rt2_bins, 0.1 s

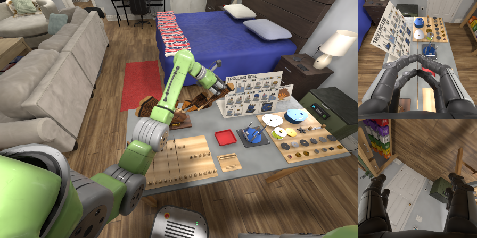R 180 -760 276, 11 -63 -77, 63 64 -44, 126, tips 18 -74 147, 18 74 147, -18 74 147, -18 -74 147. L 675 -81 362, 29 -71 -64, -93 -37 -1, 0, tips 19 4 146, 18 -7 146, -18 -6 146, -18 5 145. Base. Head 12 52. Camera 107 13 803, 60 13 -79, 21 -98 0

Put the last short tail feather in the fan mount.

0 128 128 128 128 128 128 0 128 128 128 128 128 128 128 128 128 128 128 128 135 131 130 127 126 128 255 128 128 128 128 128 128 128 128 128 128 128 128 128 128 128 128 128
